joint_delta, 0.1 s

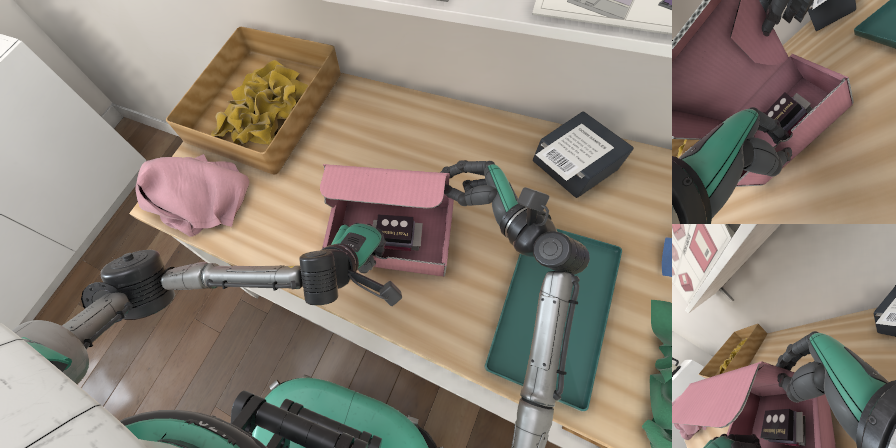R joints 26 24 -3 91 81 -58 24, 587 -145 160, 0 94 -34, 100 -2 -5, 0, tips 13 43 121, 23 54 124, 7 61 125, -10 42 56, -22 42 51. L joints 53 19 -73 108 12 -89 71, 456 -47 48, 3 0 -100, -100 6 -3, 0, tips 16 -44 121, 22 -57 124, 9 -55 122, -10 -43 56, -22 -41 52. Torso joints 232. Base. Camera 213 -214 776, 36 32 -88, 34 -92 -19

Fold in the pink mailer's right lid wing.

R509497496483521484470500t503499500i501502500m502500500r500500500l500500500 L495498495491505507498501t503477489i499513495m497510496r500500500l500499499 B500500500
